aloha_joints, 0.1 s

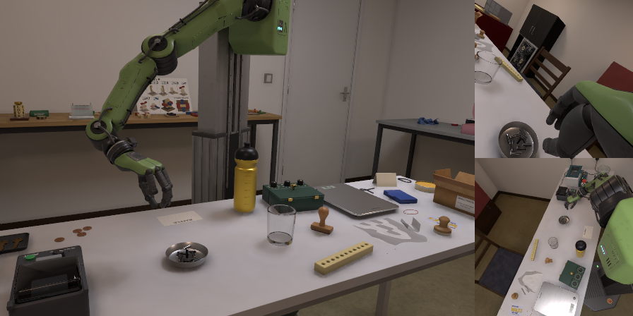R joints -36 51 31 64 51, 130 -606 883, 33 5 -94, 94 3 34, 20, tips 15 29 124, 23 64 125, 6 65 125, -10 40 66. Torso joints 881. Base. Camera 720 -1189 1196, -52 82 -24, 84 54 4
[-0.630, 0.888, 0.535, 1.112, 0.895, 0.21, 0.015, 0.029, 0.124, 0.023, 0.064, 0.125, 0.006, 0.065, 0.125, -0.010, 0.040, 0.066, 0.881, 0.000, 0.000, 0.000]

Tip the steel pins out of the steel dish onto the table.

[-0.635, 0.897, 0.533, 1.125, 0.905, 0.21, 0.014, 0.029, 0.124, 0.023, 0.064, 0.125, 0.006, 0.065, 0.125, -0.010, 0.040, 0.066, 0.853, 0.000, 0.000, 0.000]
